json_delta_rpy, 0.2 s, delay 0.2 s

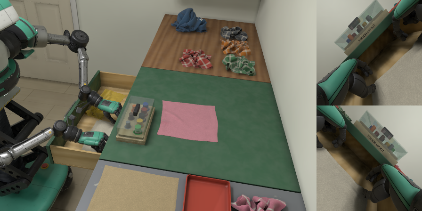R 584 -83 740, 46 1 -89, 86 22 45, 29, tips 15 25 125, 23 68 125, 6 70 125, -10 40 66, -21 39 59. L 587 107 738, 47 1 -88, -86 20 -46, 29, tips 15 -25 124, 24 -68 125, 6 -70 126, -10 -40 66, -21 -39 60. Base. Camera 913 -887 1643, -11 79 -60, 98 18 5

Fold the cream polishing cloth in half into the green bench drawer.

{"right": {"position": {"x": -8.3, "y": -0.2, "z": 3.5}, "rotation": {"roll": 0.1, "pitch": 0.8, "yaw": 0.0}, "middle": {"middle_x": 0.0, "middle_y": -2.1, "middle_z": 0.0}}, "left": {"position": {"x": -8.5, "y": 0.4, "z": 3.0}, "rotation": {"roll": 0.1, "pitch": 0.6, "yaw": 0.0}, "grip": 0.32, "middle": {"middle_x": 1.1, "middle_y": 0.0, "middle_z": -0.5}}}
